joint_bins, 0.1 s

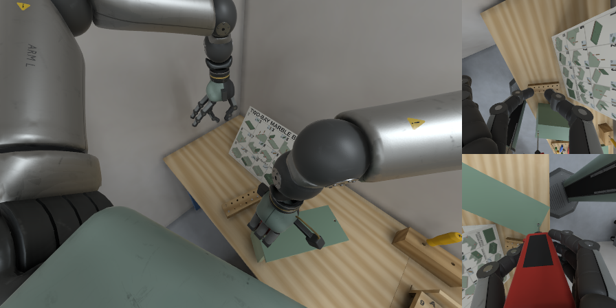R joints 116 9 -98 134 -69 16 59, 292 3 321, -1 0 -100, -93 38 1, 35, tips 0 -27 144, 23 24 146, 0 26 146, -23 23 146. L joints 127 37 -127 94 -76 28 -87, 562 281 378, -1 0 -100, 67 -74 0, 16, tips 0 18 145, 23 -102 129, 0 -16 147, -23 -102 129. Torso joints 852. Base. Camera 124 35 774, 57 27 -77, 43 -90 0

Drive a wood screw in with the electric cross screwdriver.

128 128 128 128 128 128 128 41 128 128 128 128 128 128 128 128 128 128 128 128 128 128 128 128 128 128 128 33 128 128 128 128 128 128 128 128 128 128 128 128 128 128 128 128
